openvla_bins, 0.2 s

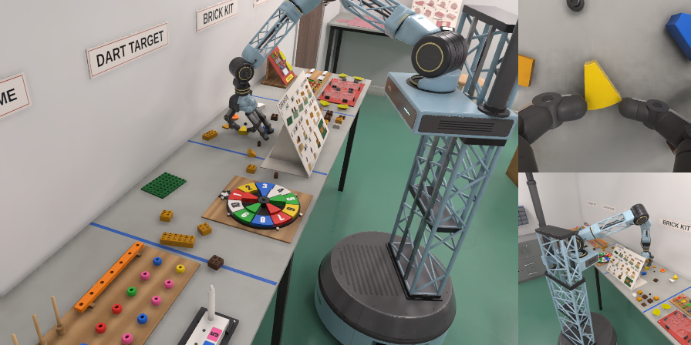R -67 -183 1817, 1 81 59, 93 21 -30, 31, tips 0 -30 158, 30 114 165, 0 24 160, -30 115 165. Base. Camera 826, 6 -85 -53

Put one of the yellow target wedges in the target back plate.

128 128 128 128 128 128 27 128 128 128 128 125 130 128 128 128 128 126 129 128 128 128
